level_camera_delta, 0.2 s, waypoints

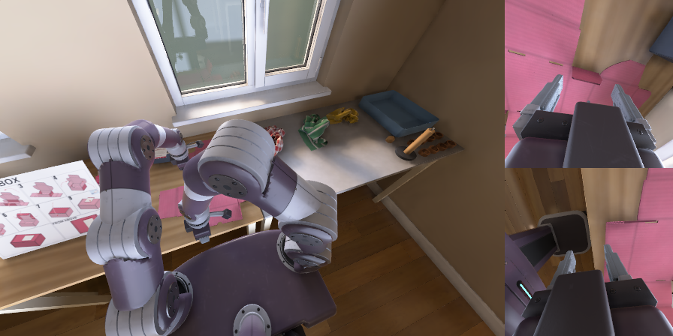R -181 640 176, -12 99 -4, -37 -1 93, 56. L -300 645 467, -5 99 12, -37 -13 92, 94. Base. Camera 1516, 0 81 59, 100 0 0

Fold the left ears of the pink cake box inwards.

R498501499 L500501500500501500500 B500500500
